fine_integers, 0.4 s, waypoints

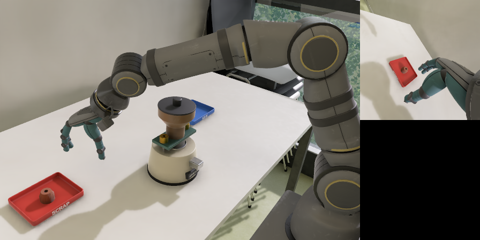R 523 241 911, 0 0 -100, 95 30 0, 70, tips 13 -2 105, 20 80 105, 5 81 105. Base. Camera 27 594 1334, 50 -71 -50, -79 -61 6
52278,24140,91140,-18565,-25315,57,6973,1282,-180,10474,1990,8046,10517,506,8059,10542,0,0,0

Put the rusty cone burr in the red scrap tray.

done
